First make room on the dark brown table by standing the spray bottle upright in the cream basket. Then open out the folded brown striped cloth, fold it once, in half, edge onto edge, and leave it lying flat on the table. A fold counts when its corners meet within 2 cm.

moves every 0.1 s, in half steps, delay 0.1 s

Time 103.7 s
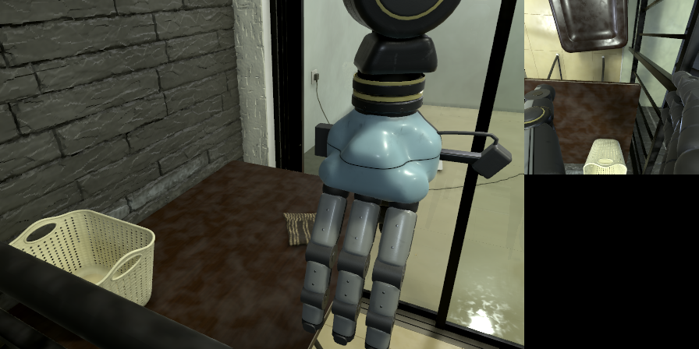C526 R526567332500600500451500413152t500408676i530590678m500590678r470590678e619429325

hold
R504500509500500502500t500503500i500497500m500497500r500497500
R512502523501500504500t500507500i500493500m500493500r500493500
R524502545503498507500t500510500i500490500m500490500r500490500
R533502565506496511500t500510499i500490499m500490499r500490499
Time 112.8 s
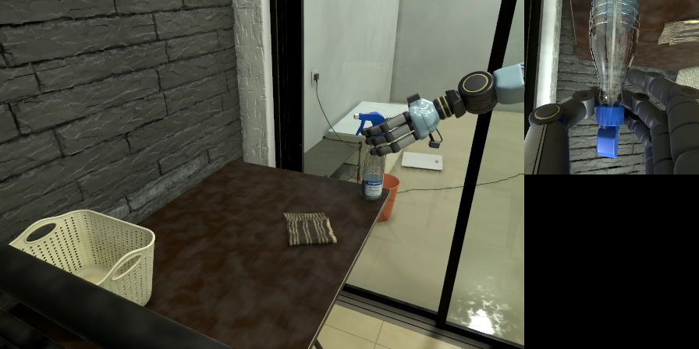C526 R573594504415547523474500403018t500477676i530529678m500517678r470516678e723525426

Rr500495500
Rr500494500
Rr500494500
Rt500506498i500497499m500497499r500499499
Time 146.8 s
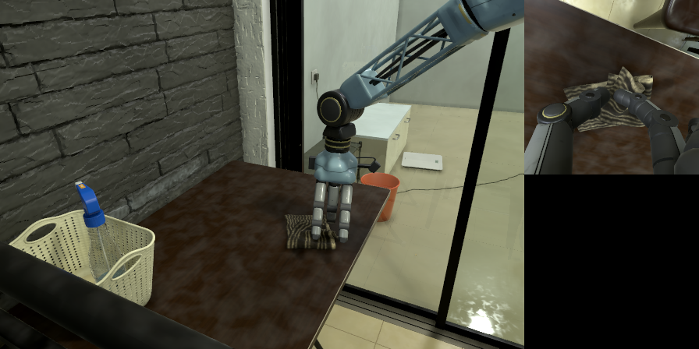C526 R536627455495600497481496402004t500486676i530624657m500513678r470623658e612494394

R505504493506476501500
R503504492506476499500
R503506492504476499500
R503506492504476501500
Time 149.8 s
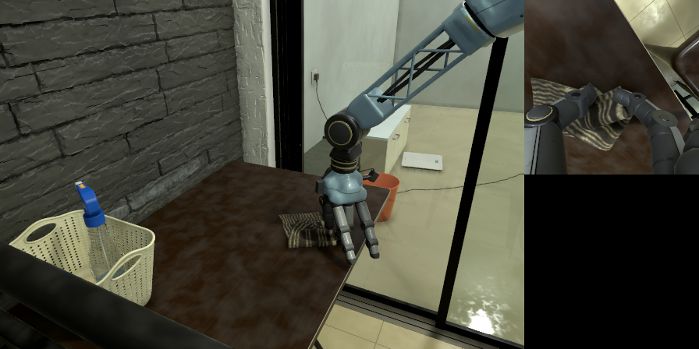C526 R539636451495600504532506405025t500464677i530625657m500512678r470625657e613493394

hold
hold
Rt500497500
hold
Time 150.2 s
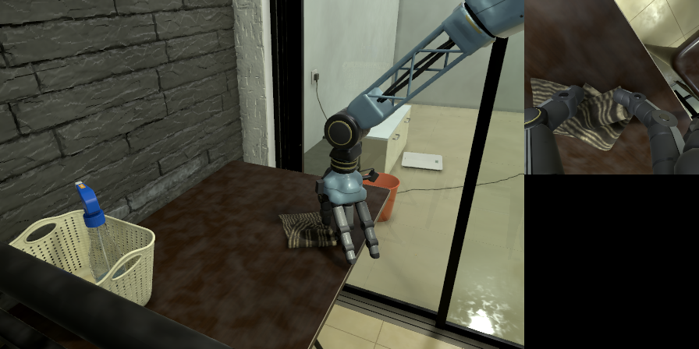C526 R539636451495600504532506405041t500448676i530625657m500512678r470625657e613494394

hold
R502488500t500504500m500513500
R500472500t500507500
R500452498500502500500t500510500
R499448496500508500500t500512500
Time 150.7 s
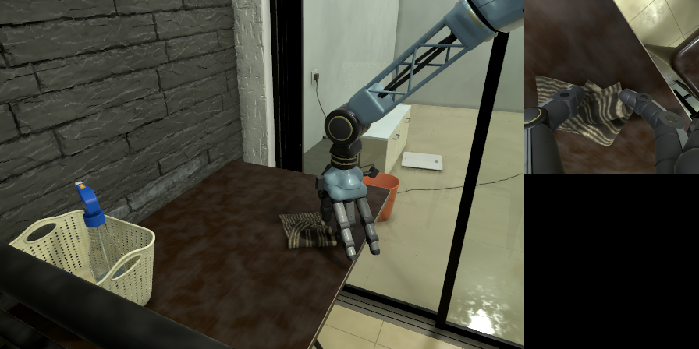C526 R539633451495600504532506405048t500452676i530625657m500523678r470625657e614492394

R496460497498518500500t500512500
R495482495496526499500t500512500
R493494493496532501500t500512500
R492496490498534502500t500505499i500498502m500492498r500499501
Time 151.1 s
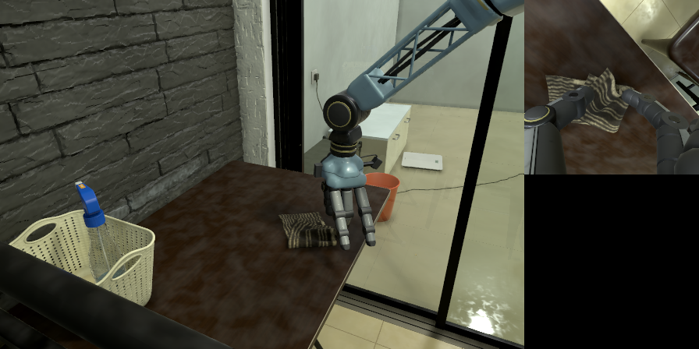C526 R538626450496600503518504402037t500465676i530625657m500525678r470625657e614486392

R492496490498536500500t500501500i500500501m500501501r500499500
R491498492496536499500t500502500m500502501
R491498492496536501500t500505499i500499501m500497499
R494498491496536501500t500512497i500496504m500484494r500499501
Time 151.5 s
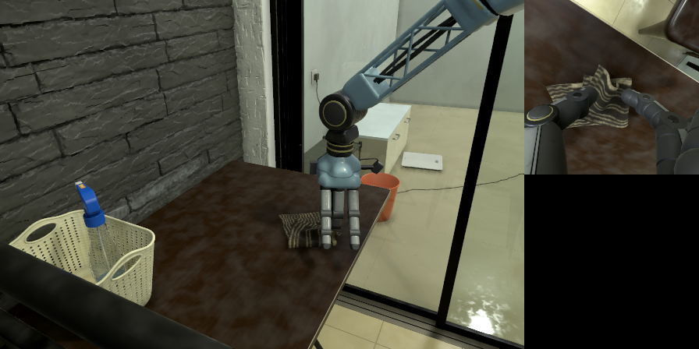C526 R536625448496600502492502400032t500469676i530624657m500524678r470620661e611486389

R494498491498536500500t500502500i500501498m500502500r500505496e483500483
R494498491498534500500i500502498r500505496e483498481
R494498491496532501500r500505496e486500485
R495496493496532501500e490500490
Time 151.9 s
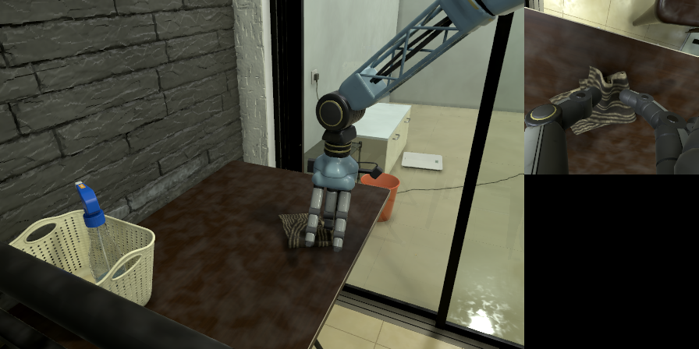C526 R535625446496600501467500406026t500474675i530624658m500523677r470623659e608486386

R495498495498528500500
R493498495498522500500r500502498
R497500495498514500500
R498500498500510500500
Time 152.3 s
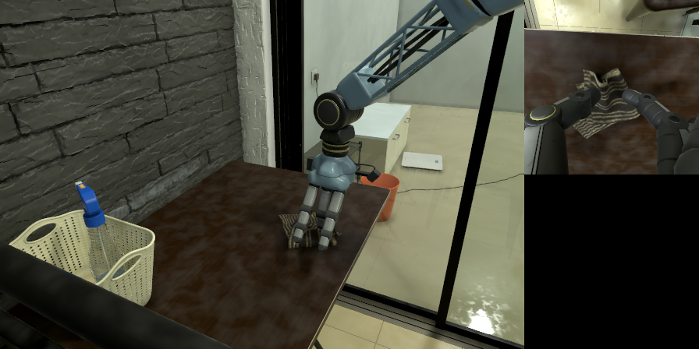C526 R533624445496600500450498414029t500473676i530625657m500525678r470623659e606486384

hold
hold
hold
R502500502500506502500t500501500m500499500r500502498
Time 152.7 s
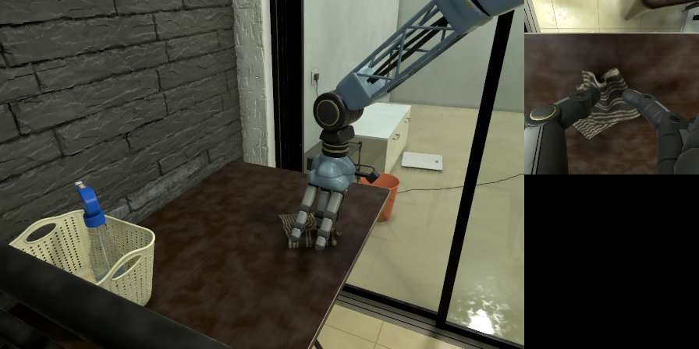C526 R533625445496600500447498415029t500473676i530625657m500525678r470623659e606486384

R502500502500512502500t500505500m500496500
R503500505500520500500t500508500m500492500
R503500505498526500500t500504500m500496500
R503500507500532500500t500504500m500496500
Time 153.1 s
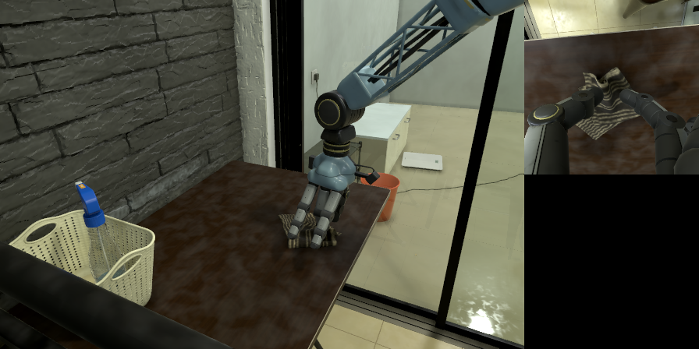C526 R534625446496600500438498421019t500478676i530625657m500520678r470622659e606486383

R503500509500536502500t500501500m500499500
R501502506500538502500t500506498i500497502m500491497r500501499
R504502509500538500500t500501500i500500499m500499500r500503497
R505500507500536500500i500501499m500499500r500503497
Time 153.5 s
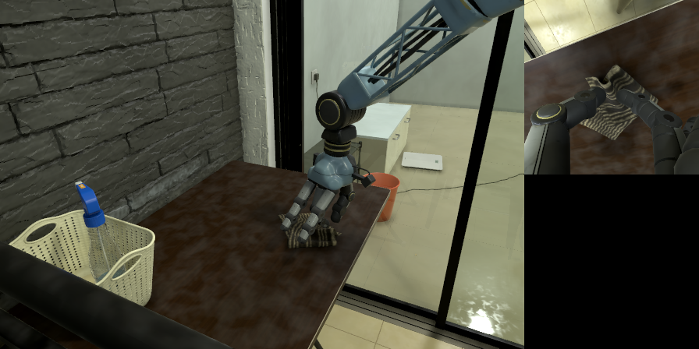C526 R534625447495600501420497440010t500481675i530623658m500515676r470621660e604486382

R505500507500536502500t500508497i500498502m500488495r500501499
R503500507500536502500t500500501i500501500m500501501r500503497
R504502509500536500500t500501500m500500501
R503502507500536500500t500507498i500496503m500491497r500501499
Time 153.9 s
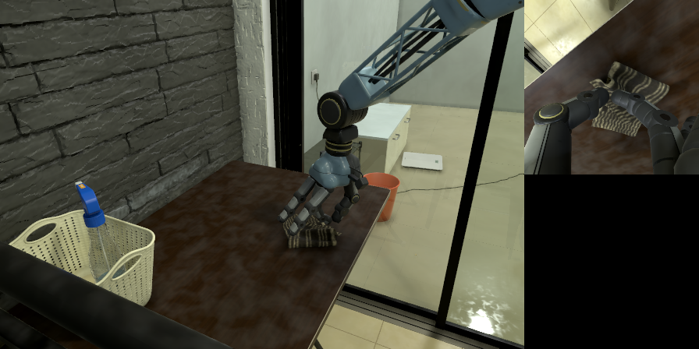C526 R535625449495600502407496464004t500484675i530624658m500511676r470620661e603487381

R503500507500538500500t500500501i500500499m500500501r500504496
R503500509500538502500t500498501i500502498m500505502
R503500509500536502500r500503497
R504502509500536500500r500503497
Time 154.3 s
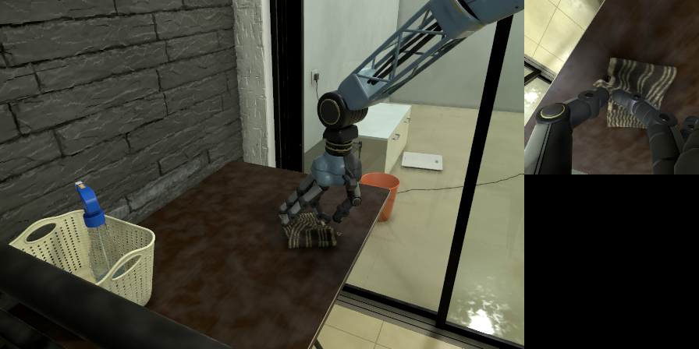C526 R536625451495600503401495490005t500484675i530624657m500513677r470619662e601488379

R505500507500536500500r500503497
R505502507500536500500r500507494
R505502507500536502500e486506485
R503502507500536502500r500507493
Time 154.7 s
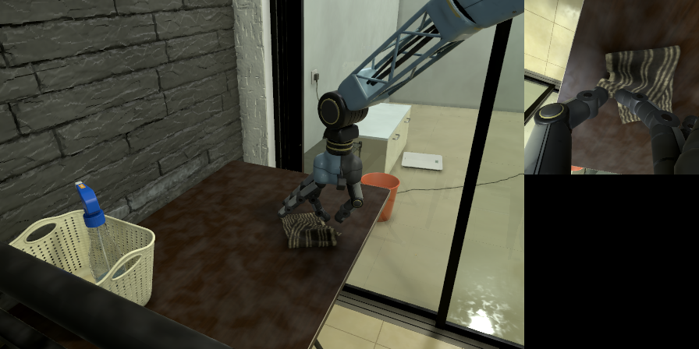C526 R537626452496600504402495517009t500483675i530625656m500515678r470620661e599489377

R501502506500536500500r500503497
R504500509500536500500r500502498
R504500509500536500500r500503498
R503500507502538502500r500504496
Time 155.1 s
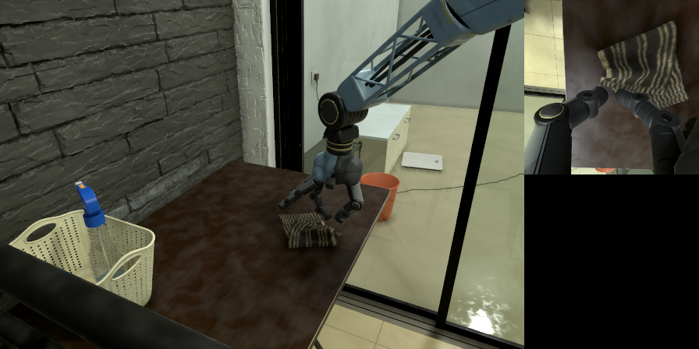C526 R537626454496600504409495542009t500483675i530625656m500515678r470622659e597491375

R503500507502538502500r500502498
R503500507500536500500
R504500509500536500500
R503504507500534502500
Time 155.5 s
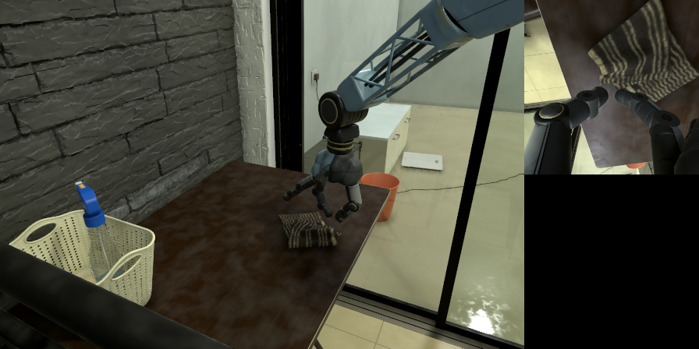C526 R538626455497600506424494565009t500483675i530625656m500515678r470625657e595492373

R503502507500532502500
R503500507500528500500
R501500504500524500500
R502500502500516500500
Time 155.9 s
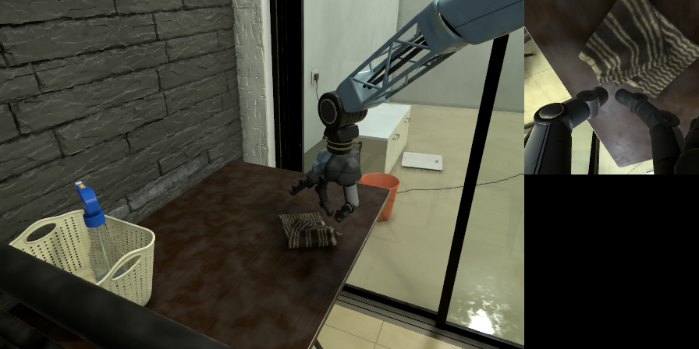C526 R538626457498600506441494580009t500483675i530625656m500515678r470625657e594494372

R502500502500510500500
hold
R500500500500502500500
hold
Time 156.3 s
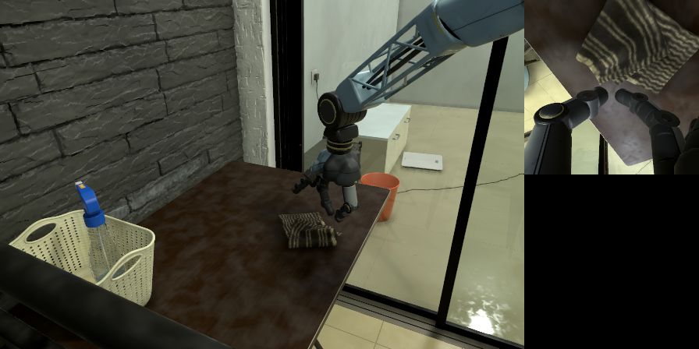C526 R539627457499600506447494584009t500483675i530625656m500515678r470625657e593495372

hold
R498508502500496500500t500495500m500504500
R495516503500492500500m500505500
R495526503500488500500
R493530503502486502500
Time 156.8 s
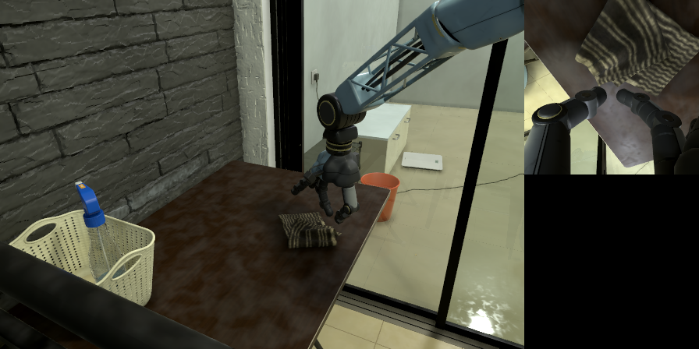C526 R538628457498600506444494583015t500480675i530625656m500518678r470625657e593496372

R494528501502488502500
R496524501
R498522502500496500500
R500518500
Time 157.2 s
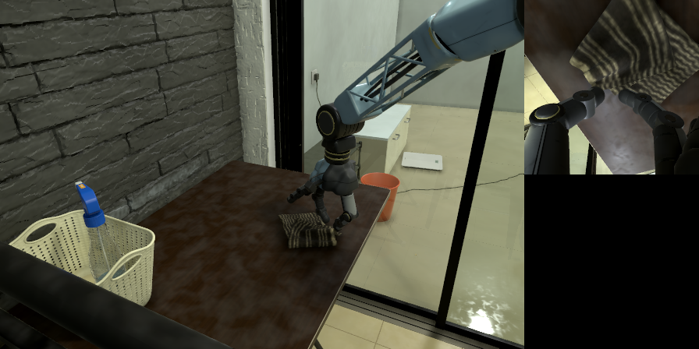C526 R537634458497600506438493578018t500478675i530625656m500520678r470625657e593500374

R500510500
hold
Rt500499501
hold
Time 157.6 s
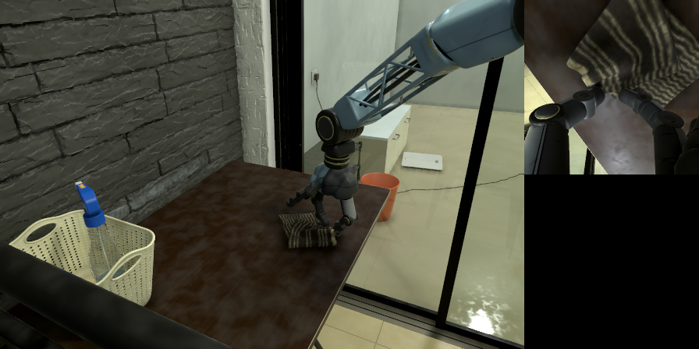C526 R537636458497600506437493578018t500478675i530625656m500520678r470625657e593502375

hold
R502504498504500503500
R502506498506500503500
hold
Rt500498501
